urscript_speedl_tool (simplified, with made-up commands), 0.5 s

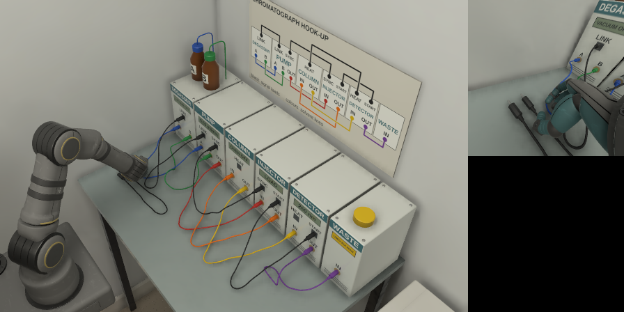R -348 1146 1141, -42 89 20, 43 0 90, 12, tips 15 23 90, 14 56 92, 5 37 62. Base. Camera 1163, -1 68 73, 100 1 0

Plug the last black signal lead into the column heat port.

speedl(in_tool([0.016, -0.002, 0.030, 0.01, 0.00, -0.02]), a=5)
rq_move(218)
set_thumb([0.000, 0.000, 0.000])
set_index([0.000, 0.000, 0.000])
set_middle([0.000, 0.000, 0.000])
set_base([0.000, 0.000, 0.000])
